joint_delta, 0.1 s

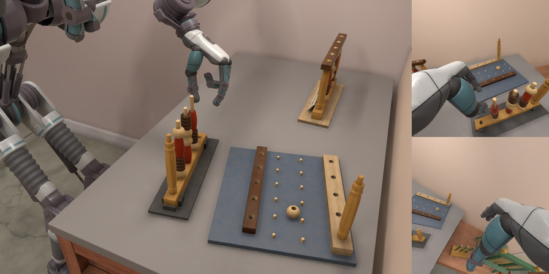R joints 130 64 -50 105 -98 107 -145, 642 -391 513, 0 0 -100, 100 0 0, 119, tips 21 -14 152, 30 130 154, 6 130 155. L joints 143 48 -110 133 57 -67 116, 635 47 187, 7 -36 -93, -97 -22 2, 19, tips 21 -30 153, 23 -85 155, 9 -54 92. Torso joints 376. Base. Camera 1012 -674 627, -38 73 -57, 89 46 0

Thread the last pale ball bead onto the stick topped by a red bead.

R498501500500500499499500t500500500i500500500m500500500 L489482494433505531467503t500502500i499497500m500500500 B500500500
